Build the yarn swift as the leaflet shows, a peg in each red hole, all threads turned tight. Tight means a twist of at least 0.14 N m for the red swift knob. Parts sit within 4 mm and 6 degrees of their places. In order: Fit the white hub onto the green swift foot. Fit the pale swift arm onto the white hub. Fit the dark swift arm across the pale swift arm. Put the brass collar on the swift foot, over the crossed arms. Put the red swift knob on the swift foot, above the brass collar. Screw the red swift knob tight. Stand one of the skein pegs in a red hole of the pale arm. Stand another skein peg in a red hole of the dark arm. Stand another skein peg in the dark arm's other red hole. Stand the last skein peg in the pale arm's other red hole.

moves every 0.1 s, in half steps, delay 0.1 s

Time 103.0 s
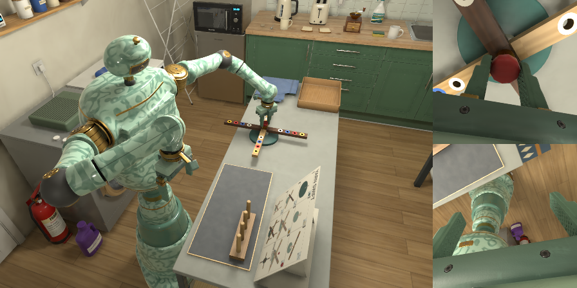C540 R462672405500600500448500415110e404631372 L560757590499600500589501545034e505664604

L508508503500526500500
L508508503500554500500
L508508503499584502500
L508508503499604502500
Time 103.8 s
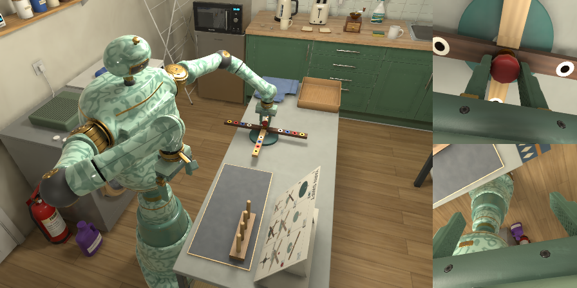C540 R462672405500600500448500415110e404631372 L560757590500600500589500454034e505664605

L508508503499614504500
L506508502501612504500
L506508502501614504500
L506508502501614504500
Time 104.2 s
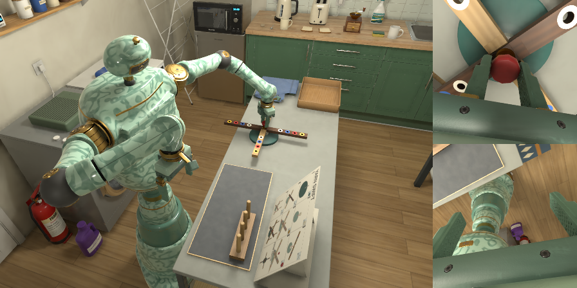C540 R462672405500600500448500415110e404631372 L560757590500600500527500404034e504665605

L506508502499614504500
L506508502499614504500
L506508502499614504500
L506508500499614504500
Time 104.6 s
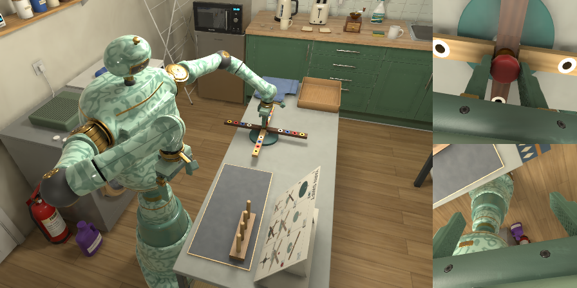C540 R462672405500600500448500415110e404631372 L560757590500600501449501414034e504665605

L506508500497614503500
L506508502496612505500
L506508502498614506500e492484512
L506508502498612506500e492482510
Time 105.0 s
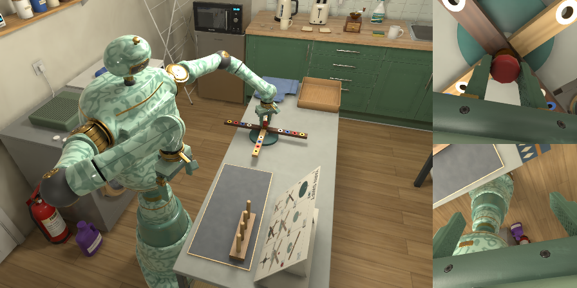C540 R462672405500600500448500415110e404631372 L560757590501600501402501478034e504665606

L506508502498612506500
L506508502498614506500
L506508502500614506500
L506508502500614506500
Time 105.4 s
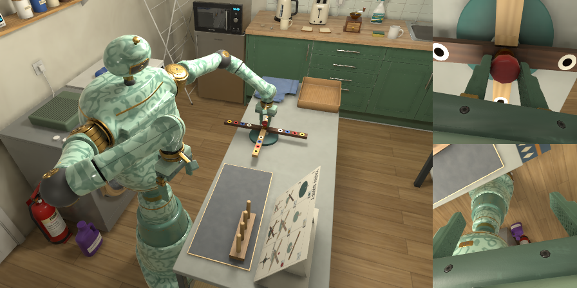C540 R462672405500600500448500415110e404631372 L560757590501600500417501555034e504664605

L506508502500614506500
L506508502502610505500
L506508502501596503500
L506508502501574503500
